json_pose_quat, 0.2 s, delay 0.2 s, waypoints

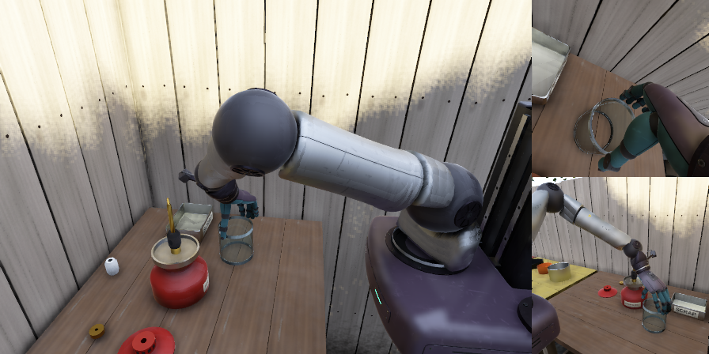R 458 -247 927, -1 1 -100, -34 -94 -1, 96, tips 15 -17 120, 22 102 125, 4 102 125, -12 99 122, -28 93 108. Base. Camera 311 483 1457, 8 -88 -46, -100 -9 1
{"arm": {"position": [0.458, -0.247, 0.927], "rotation": [0.005, -0.985, 0.173, 0.005], "gripper": 0.096, "thumb": [0.015, -0.017, 0.120], "index": [0.022, 0.102, 0.125], "middle": [0.004, 0.102, 0.125], "ring": [-0.012, 0.099, 0.122], "little": [-0.028, 0.093, 0.108]}, "base": [0.000, 0.000, 0.000]}

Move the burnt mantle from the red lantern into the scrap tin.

{"arm": {"position": [0.466, -0.216, 0.987], "rotation": [-0.008, -0.987, 0.148, -0.057], "thumb": [0.015, -0.011, 0.123], "index": [0.021, 0.099, 0.126], "middle": [0.004, 0.099, 0.125], "ring": [-0.012, 0.098, 0.121], "little": [-0.027, 0.090, 0.109]}, "base": [-0.001, 0.000, 0.000]}
